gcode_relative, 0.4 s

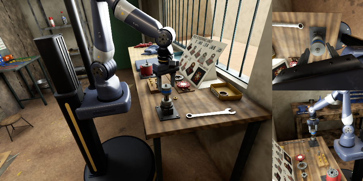R 357 -171 160, 0 0 -100, -95 -30 0, 59. Base. Camera 194 -766 491, 3 87 -48, 99 -10 -12

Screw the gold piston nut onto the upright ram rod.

G91 G1 X-0.2 Y-0.7 Z6.4 A0.0 B0.0 C0.0 S59.3
